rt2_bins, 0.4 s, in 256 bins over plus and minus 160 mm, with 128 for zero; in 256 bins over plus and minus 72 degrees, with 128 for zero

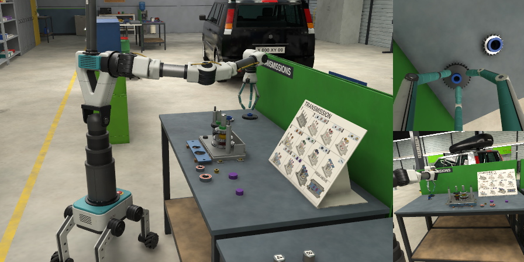R 549 -669 70, -1 1 -100, 35 94 1, 40, tips 0 -27 200, 23 13 200, -23 13 200. Base. Camera -1549 -1428 665, 84 44 -32, 46 -89 0

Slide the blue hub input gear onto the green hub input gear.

0 134 127 117 128 128 128 197 128 128 128 128 128 128 128 128 128 128 128 128
